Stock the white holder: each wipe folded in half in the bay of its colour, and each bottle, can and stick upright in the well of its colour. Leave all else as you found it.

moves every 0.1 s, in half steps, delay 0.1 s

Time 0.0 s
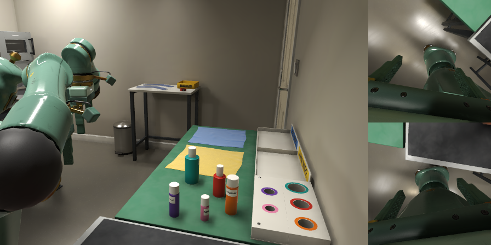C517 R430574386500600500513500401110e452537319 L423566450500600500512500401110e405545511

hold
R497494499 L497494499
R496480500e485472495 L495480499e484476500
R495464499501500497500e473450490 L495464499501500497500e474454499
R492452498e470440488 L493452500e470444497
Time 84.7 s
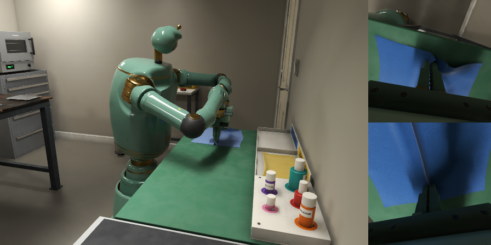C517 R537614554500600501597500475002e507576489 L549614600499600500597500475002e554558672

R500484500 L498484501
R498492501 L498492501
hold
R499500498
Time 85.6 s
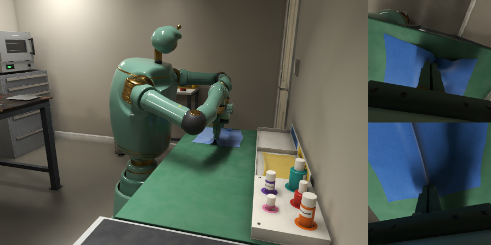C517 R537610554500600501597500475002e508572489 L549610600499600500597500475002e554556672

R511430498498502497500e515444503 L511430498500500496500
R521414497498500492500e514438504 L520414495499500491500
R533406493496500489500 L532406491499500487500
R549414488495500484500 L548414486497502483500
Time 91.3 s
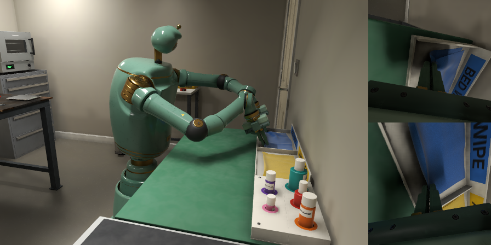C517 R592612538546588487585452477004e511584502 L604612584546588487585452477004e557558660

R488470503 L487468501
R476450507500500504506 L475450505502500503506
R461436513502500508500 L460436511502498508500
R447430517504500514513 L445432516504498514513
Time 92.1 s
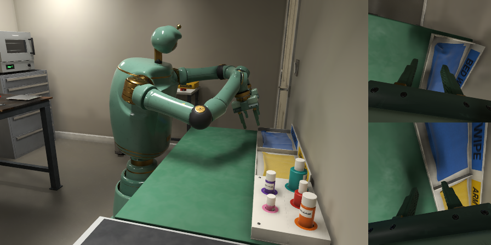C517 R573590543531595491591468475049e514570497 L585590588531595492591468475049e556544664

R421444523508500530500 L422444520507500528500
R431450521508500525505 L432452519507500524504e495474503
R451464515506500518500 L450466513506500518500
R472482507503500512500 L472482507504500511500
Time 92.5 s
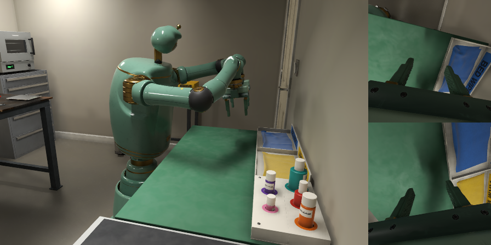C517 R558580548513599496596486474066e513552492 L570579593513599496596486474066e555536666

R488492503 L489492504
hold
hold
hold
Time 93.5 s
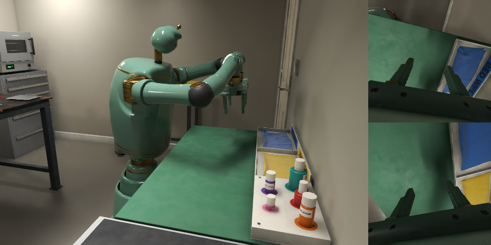C517 R555578548509600497596490474066e513548492 L568578593510599498596490474066e554535665

done
